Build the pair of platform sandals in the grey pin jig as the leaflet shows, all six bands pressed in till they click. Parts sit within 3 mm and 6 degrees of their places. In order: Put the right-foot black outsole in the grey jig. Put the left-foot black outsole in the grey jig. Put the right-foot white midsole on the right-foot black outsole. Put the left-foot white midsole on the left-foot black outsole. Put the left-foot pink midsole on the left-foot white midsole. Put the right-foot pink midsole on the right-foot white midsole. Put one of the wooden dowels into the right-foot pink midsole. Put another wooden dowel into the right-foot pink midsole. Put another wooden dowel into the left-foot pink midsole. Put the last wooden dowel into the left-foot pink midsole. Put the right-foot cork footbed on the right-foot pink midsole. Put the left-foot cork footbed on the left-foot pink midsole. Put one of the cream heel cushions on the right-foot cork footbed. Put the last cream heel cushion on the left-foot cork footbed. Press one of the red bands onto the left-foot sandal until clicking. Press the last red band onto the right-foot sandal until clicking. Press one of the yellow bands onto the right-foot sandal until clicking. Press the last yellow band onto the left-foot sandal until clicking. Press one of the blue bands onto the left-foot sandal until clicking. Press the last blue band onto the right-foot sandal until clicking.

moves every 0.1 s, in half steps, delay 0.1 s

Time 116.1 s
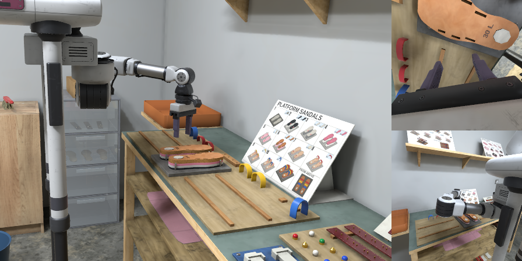C515 R491612641500600499445499417070e402548664

R542508593501440498500
R544506594501438498500
R545506592500438500500
R543508591498440499500
R542510588501442498500
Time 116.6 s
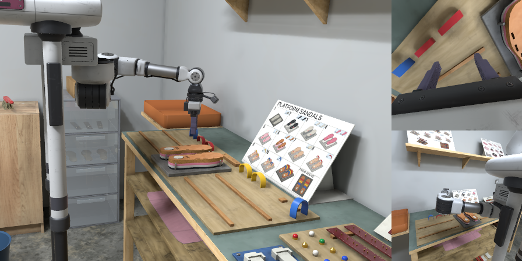C515 R502613666501600499499499400071e410548665

R535512577501450498500
R529514561501460498500
R518516540500472500500
R511516522500484500500
R505510509
